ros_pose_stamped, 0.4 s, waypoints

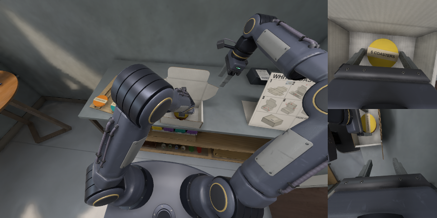R 526 -213 250, 2 15 -99, 100 -7 1, 60. L 470 -47 31, 42 -3 -91, -5 -100 0, 102. Base. Head 7 54. Camera 45 8 636, 58 7 -81, 12 -99 0
right_pose: {position: {x: 0.5258, y: -0.2126, z: 0.2500}, orientation: {x: -0.728, y: -0.681, z: -0.061, w: 0.047}}
right_gripper: {position: 0.0603}
left_pose: {position: {x: 0.4699, y: -0.0474, z: 0.0308}, orientation: {x: 0.976, y: -0.024, z: 0.218, w: 0.007}}
left_gripper: {position: 0.1022}
base: {forward: 0.0000, left: 0.0000, turn_left: 0.000}
head: {pan: 0.121, tilt: 0.949}

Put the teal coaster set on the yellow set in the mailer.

right_pose: {position: {x: 0.5258, y: -0.2127, z: 0.2500}, orientation: {x: -0.728, y: -0.681, z: -0.060, w: 0.046}}
left_pose: {position: {x: 0.4596, y: -0.0296, z: 0.0962}, orientation: {x: 0.983, y: -0.024, z: 0.181, w: 0.006}}
left_gripper: {position: 0.1062}
head: {pan: 0.123, tilt: 0.949}
